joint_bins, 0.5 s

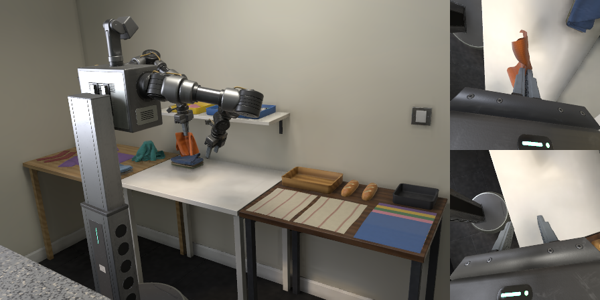R joints 64 70 -91 134 -46 -15 50, 360 -257 1060, 16 49 -85, 98 -3 17, 50. L joints 103 -1 -117 104 -63 1 -72, 467 22 1101, 10 1 -99, 99 8 10, 4. Torso joints 940. Base. Camera -1066 -1552 1645, 73 62 -29, 63 -77 -6

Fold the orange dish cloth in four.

128 128 128 128 128 128 128 116 94 119 114 99 141 120 111 14 128 128 128 128
